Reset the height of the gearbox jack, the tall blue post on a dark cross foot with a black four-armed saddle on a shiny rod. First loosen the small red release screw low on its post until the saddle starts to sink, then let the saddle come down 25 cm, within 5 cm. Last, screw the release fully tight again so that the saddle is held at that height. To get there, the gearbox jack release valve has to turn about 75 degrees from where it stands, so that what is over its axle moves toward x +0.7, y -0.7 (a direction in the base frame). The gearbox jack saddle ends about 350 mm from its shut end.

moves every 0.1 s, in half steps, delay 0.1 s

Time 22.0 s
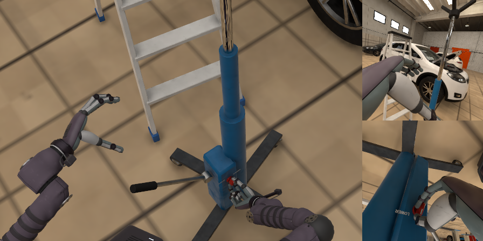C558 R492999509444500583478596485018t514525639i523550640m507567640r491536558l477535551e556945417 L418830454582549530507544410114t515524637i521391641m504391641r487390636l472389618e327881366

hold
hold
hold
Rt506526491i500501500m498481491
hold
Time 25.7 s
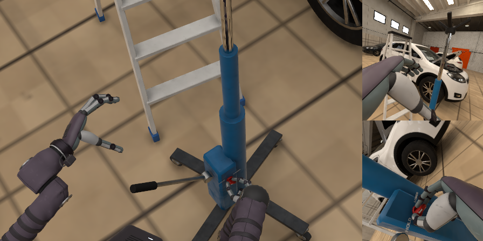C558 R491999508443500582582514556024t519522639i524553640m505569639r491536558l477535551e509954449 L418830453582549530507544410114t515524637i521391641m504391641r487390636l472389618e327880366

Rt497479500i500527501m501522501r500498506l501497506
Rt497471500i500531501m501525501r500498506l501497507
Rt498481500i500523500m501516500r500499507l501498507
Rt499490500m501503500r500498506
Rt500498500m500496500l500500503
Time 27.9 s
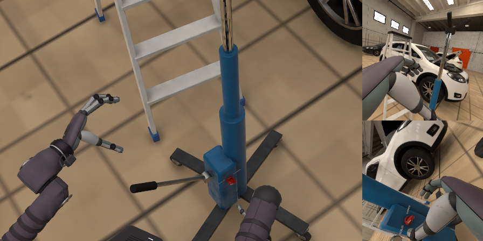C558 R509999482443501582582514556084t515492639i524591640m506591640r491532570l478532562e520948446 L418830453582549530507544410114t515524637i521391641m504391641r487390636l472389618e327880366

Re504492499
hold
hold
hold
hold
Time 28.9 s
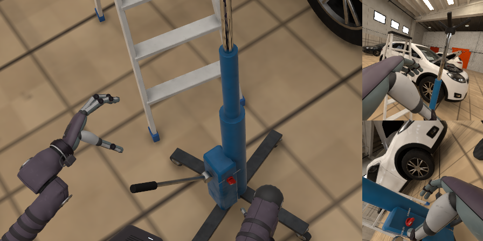C558 R511999479443500582582514556084t515492639i524591640m506591640r491532570l478532562e520948445 L418830453582549530507544410114t515524637i521391641m504391641r487390636l472389618e326880366

hold
hold
hold
hold
hold
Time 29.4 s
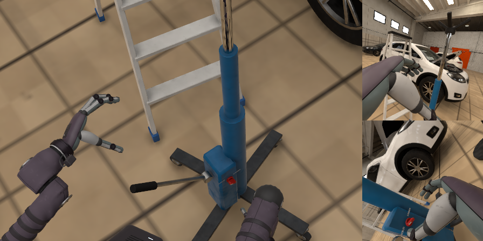C558 R511999479443500582582514556084t515492639i524591640m506591640r491532570l478532562e520948445 L418830453582549530507544410114t515524637i521391641m504391641r487390636l472389618e326880366

done
